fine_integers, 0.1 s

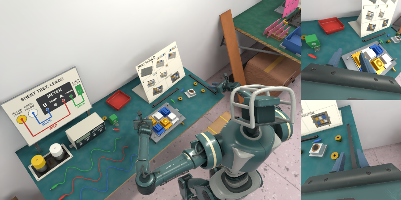R 621 -235 53, 75 32 -58, 39 -92 1, 36. L 449 393 140, 79 -22 -57, -26 -97 2, 53. Base. Camera -351 701 1362, 58 -26 -77, -36 -93 4
62143,-23492,5281,-25871,-5312,-13434,3627,44946,39260,13967,26461,-3381,13824,5344,0,0,0

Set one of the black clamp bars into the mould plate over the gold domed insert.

64710,-22674,3872,-25905,-5253,-13466,3627,44953,39241,13961,26459,-3383,13823,5344,0,0,0
